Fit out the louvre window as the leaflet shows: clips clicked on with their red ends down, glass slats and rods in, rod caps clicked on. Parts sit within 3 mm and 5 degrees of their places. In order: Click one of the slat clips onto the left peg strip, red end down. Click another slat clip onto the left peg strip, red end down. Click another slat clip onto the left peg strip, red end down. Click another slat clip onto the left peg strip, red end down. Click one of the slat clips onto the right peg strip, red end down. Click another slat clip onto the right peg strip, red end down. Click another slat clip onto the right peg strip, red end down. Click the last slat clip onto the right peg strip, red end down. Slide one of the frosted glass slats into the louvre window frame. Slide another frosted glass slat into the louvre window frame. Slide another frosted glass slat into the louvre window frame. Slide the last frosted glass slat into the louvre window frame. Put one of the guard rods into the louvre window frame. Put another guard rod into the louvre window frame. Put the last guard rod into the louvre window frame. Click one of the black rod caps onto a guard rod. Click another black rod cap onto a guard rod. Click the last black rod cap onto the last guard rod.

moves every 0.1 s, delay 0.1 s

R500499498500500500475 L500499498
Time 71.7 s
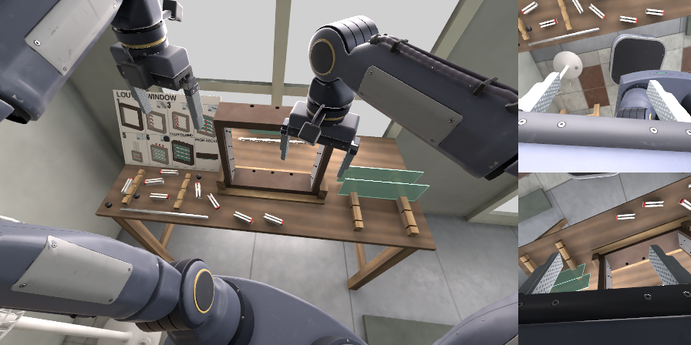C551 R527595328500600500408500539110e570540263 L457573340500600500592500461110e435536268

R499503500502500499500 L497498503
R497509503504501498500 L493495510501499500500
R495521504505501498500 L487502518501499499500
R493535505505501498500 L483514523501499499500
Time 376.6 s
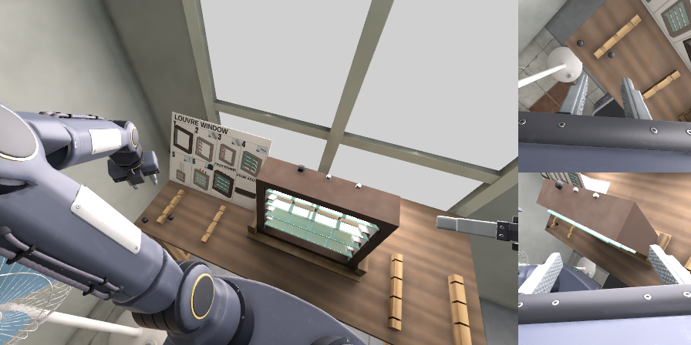C551 R587598296451569553586548518110e631600201 L412646351485598515591508540042e434537282

L477536502501482499500
L477536501501482500500
L479536501501483500500
L480538500502482500500
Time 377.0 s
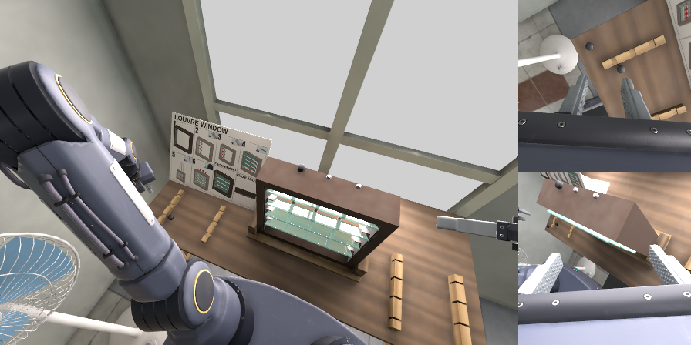C551 R587598296451569553586548518110e631600201 L402662352483598512577506564042e436542301

L480538500503482500500
L481539499503482500500
L482539499502483501500
L485536498502485501500
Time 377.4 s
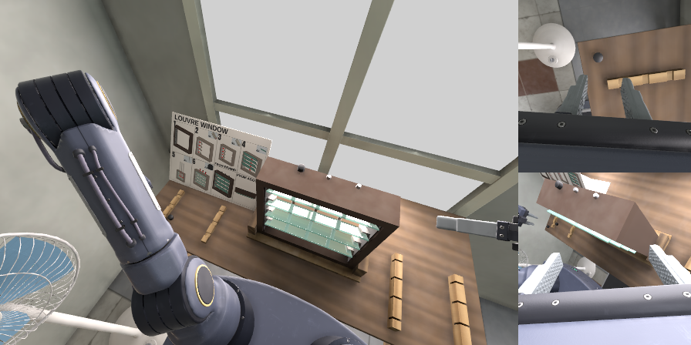C551 R587598296451569553586548518110e631600201 L394680352480597510556503583042e432552318

L488531499503488500500
L492525499503490500500
L494520499502493500500
L498511500
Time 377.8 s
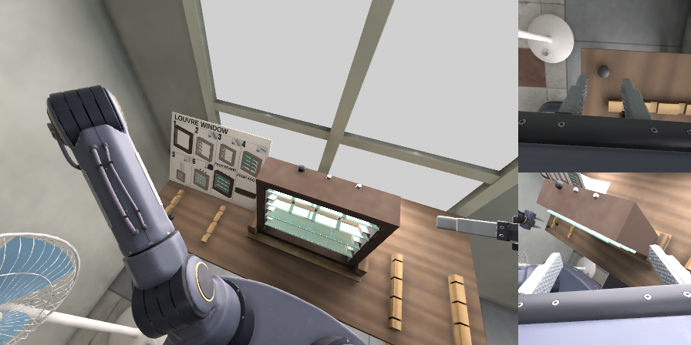C551 R587598296451569553586548518110e631600201 L389693352478597509541501591042e428563328

L499503499
L500499499500500500500
hold
L500501499
L499508499
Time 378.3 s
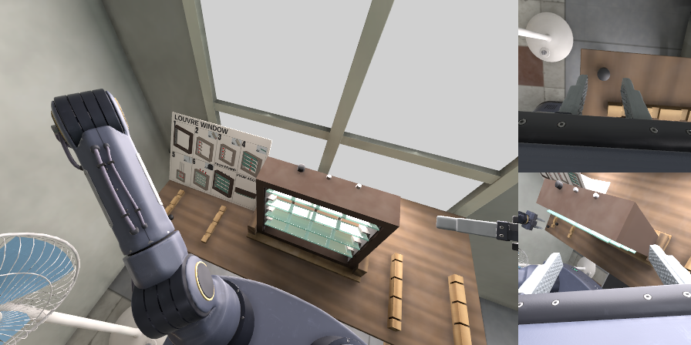C551 R587598296451569553586548518110e631600201 L389695352478597509539501592042e427566329

L499515499501500500500
L498520499
L498521499
L498516499
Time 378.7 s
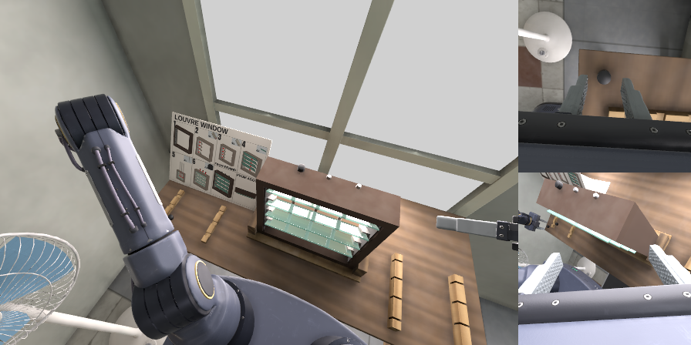C551 R587598296451569553586548518110e631600201 L388701352478597509539500592042e424571332

L499510500
L499504499
hold
hold
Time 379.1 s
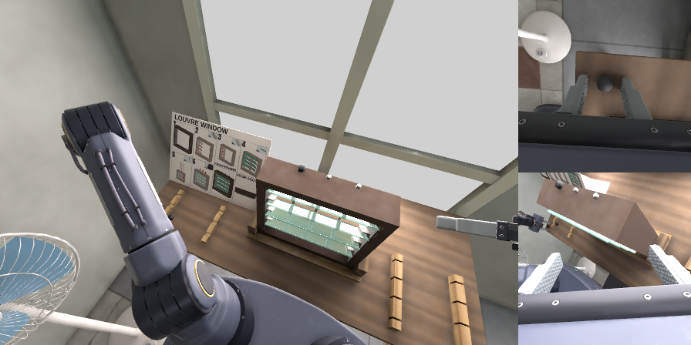C551 R587598296451569553586548518110e631600201 L388706352478597509539500592042e422575333

L500499500500500500460
L500500500500500500460
L500500499500500500460
hold
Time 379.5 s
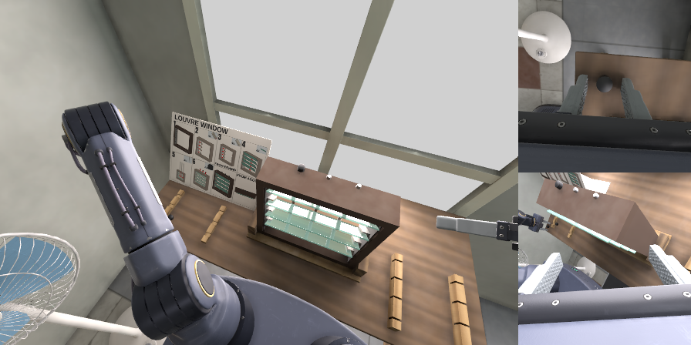C551 R587598296451569553586548518110e631600201 L388706352478597509539500592036e422575334

L500499499500500500471
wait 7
L500499499
hold
hold
hold
L500493499
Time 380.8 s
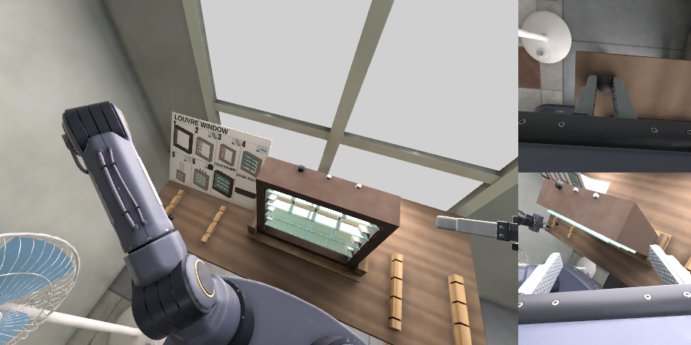C551 R587598296451569553586548518110e631600201 L388706352478597509539500592019e423575334

L502484499
L509471498499505499500
L518462497499511498500
L527460497498513498500
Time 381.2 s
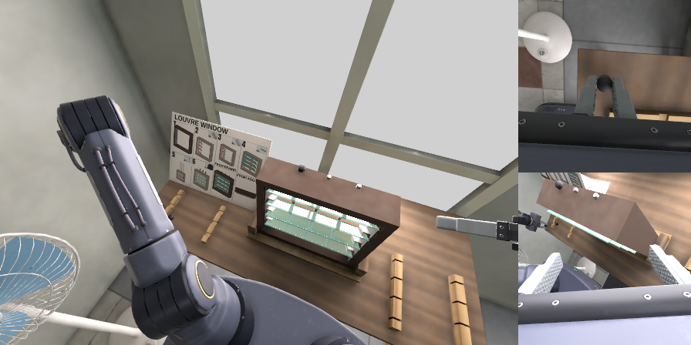C551 R587598296451569553586548518110e631600201 L390699352478597510542500591019e425569330

L533461497498513497500
L536465498498513497500
L538467498499513497500
L539467499499512498500
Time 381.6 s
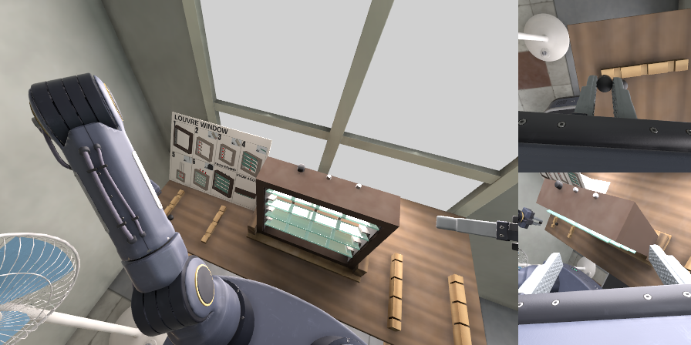C551 R587598296451569553586548518110e631600201 L403682351484598511559500580019e433553320

L539468498499511498500
L541468498499512498500
L539469499499512498500
L539468499499512498500
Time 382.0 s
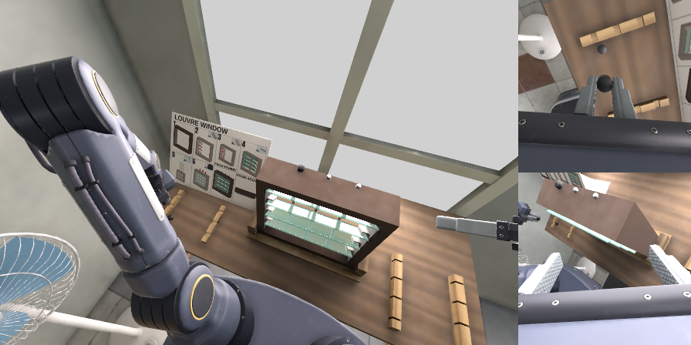C551 R587598296451569553586548518110e630600201 L419669351489599512572500570019e441542306

L539467499499512498500
L538467499500513498500
L538466499500513498500
L538466499500512498500
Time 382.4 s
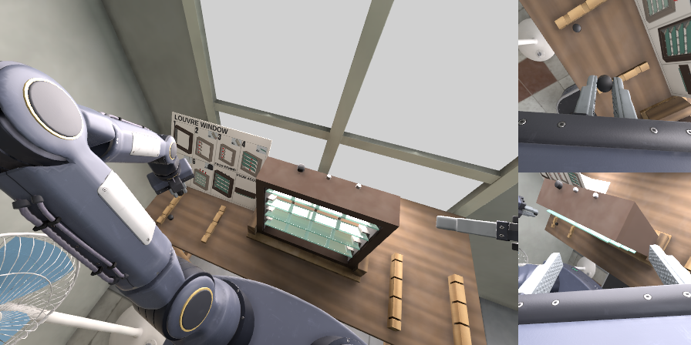C551 R587598296451569553586548518110e630600201 L438653351494599514585498553019e439537290

L538467500500512498500
L539467499500513499500
L539468499500513499500
L540469498501512499500
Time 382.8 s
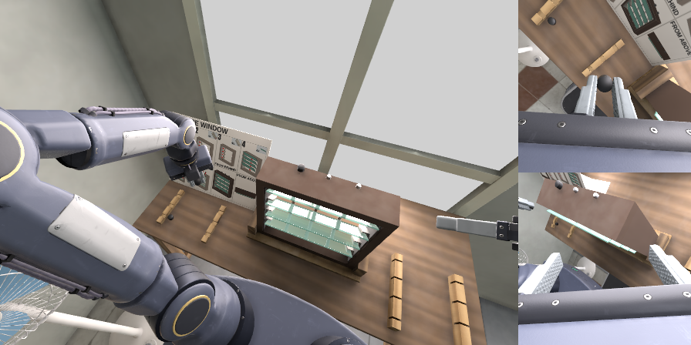C551 R587598296451569553586548518110e631600201 L455638351498599514593496536019e433537281

L541470498501512500500
L541472497501513500500
L543474496501512499500
L545477495501512500500
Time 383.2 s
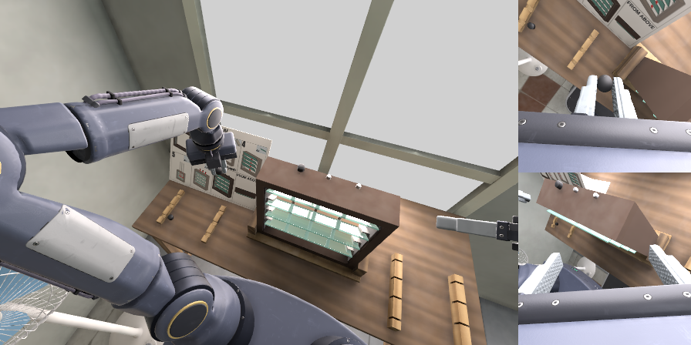C551 R587598296451569553586548518110e630600201 L471627350501599516598496520019e432538280

L546479495502512500500
L546482494502511500500
L548484493501511500500
L548487493501510500500
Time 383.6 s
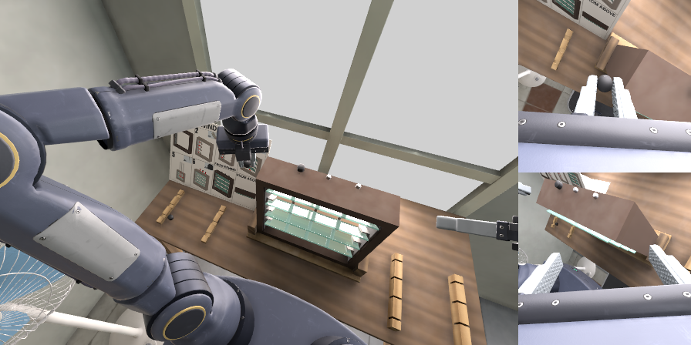C551 R587598296451569553586548518110e630600201 L494616348504598518600496500019e437537285

L547489493502510500500
L548490493502510500500
L548492492502510500500
L549495491502511501500
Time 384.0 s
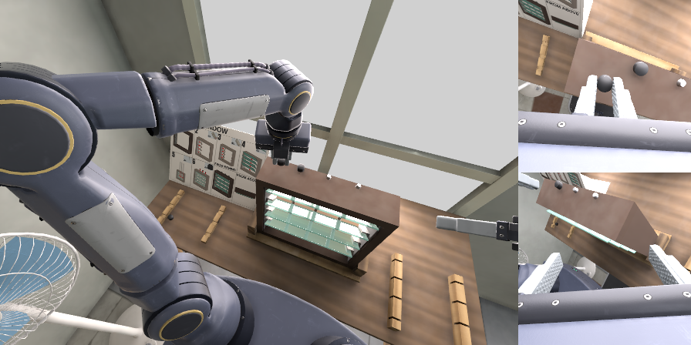C551 R587598296451569553586548518110e630600201 L516611345506598519599498484019e449535291

L547497492502510501500
L541500493502509500500
L533503493502508499500
L522507495502507500500
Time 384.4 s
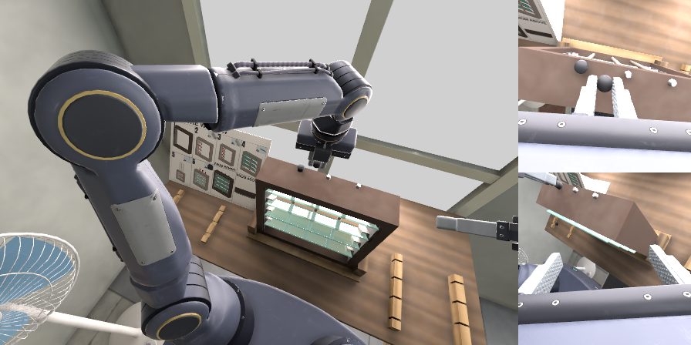C551 R587598296451569553586548518110e630600201 L536610341507598521595500469019e463536296

L515509497501507500500
L507506498
hold
hold
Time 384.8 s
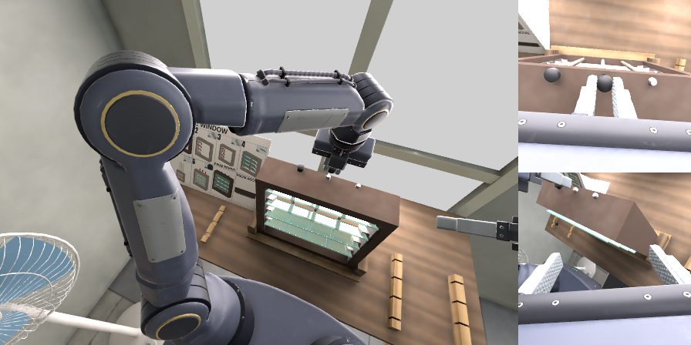C551 R587598296451569553586548518110e630600201 L544613340509597522592500461019e469537297

hold
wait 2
L498499500501500500500
hold
hold
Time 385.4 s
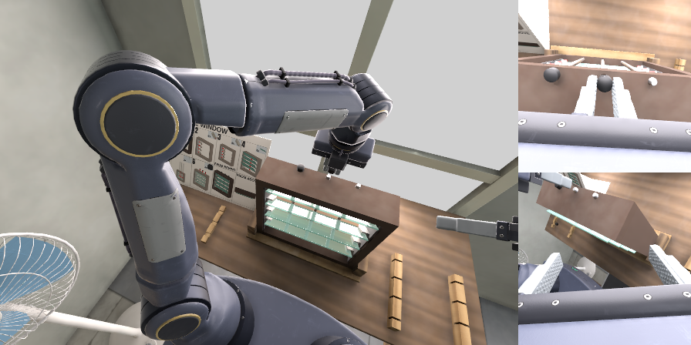C551 R587598296450569553586548518110e630600201 L544613340509597522592501461019e469537297

L497506499
L497511498499500499500
L498511498
L498507499
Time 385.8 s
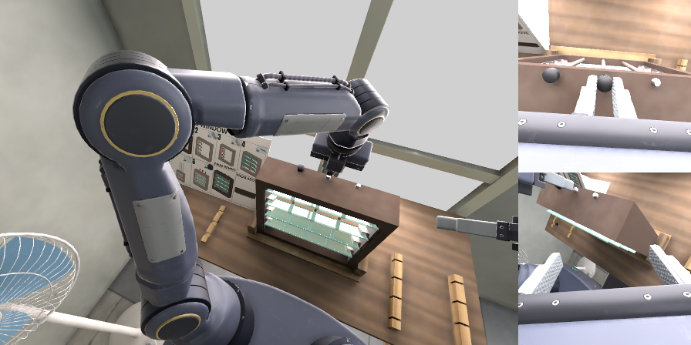C551 R587598296450569553586548518110e630600201 L544615340509597522592500461019e469537297

L498507499
L498507499
L499508500
L499510500
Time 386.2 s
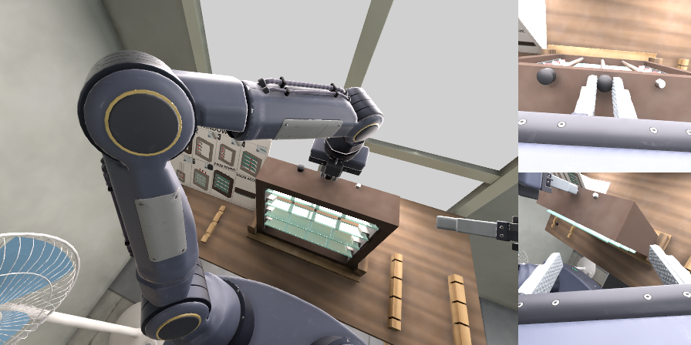C551 R587598296450569553586548518110e630600201 L544619339510597522592500461019e469537298

L498507499
L498504499
L497500499
L497495498
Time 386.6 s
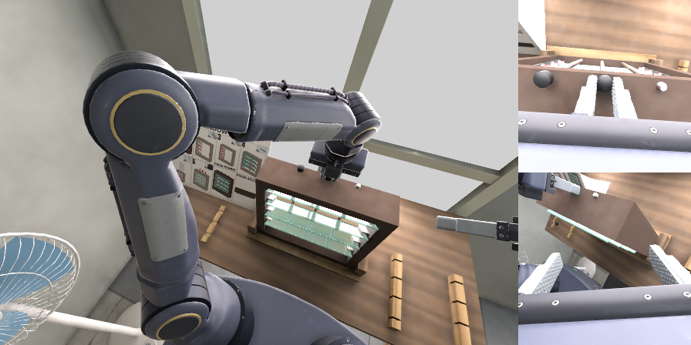C551 R587598296450569553586548518110e630600201 L544620340510597522592499461019e470537298

L497494498
hold
hold
hold
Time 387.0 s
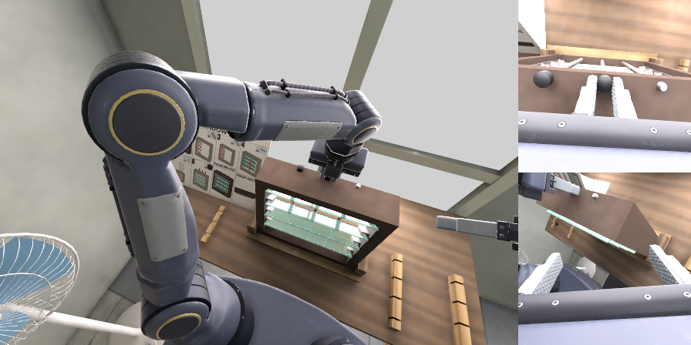C551 R586598296450569553586548518110e630600200 L544620339510597522592500461019e469537298

L497497498
L497499498500500500517
L497500498
hold
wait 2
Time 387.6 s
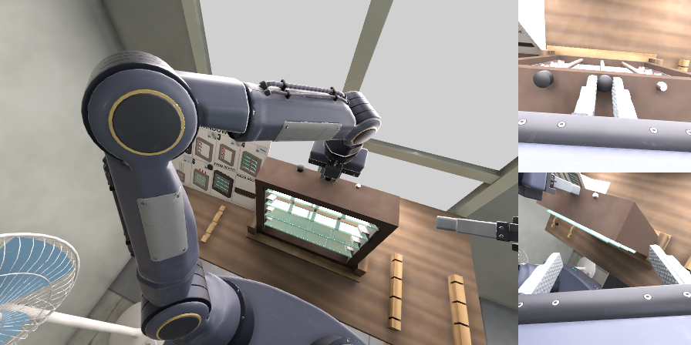C551 R587598296450569553586548518110e630600201 L544620340510597522592499461019e469537298

hold
hold
hold
L500499500
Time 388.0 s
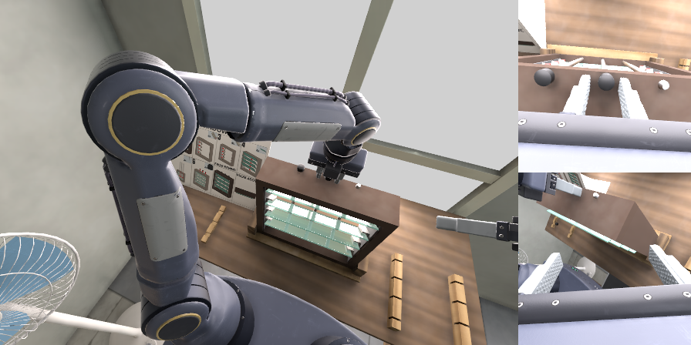C551 R587598296451569553586548518110e630600201 L543620339510597522592500461036e470537298

hold
hold
hold
L497488498
L494477496500499500500
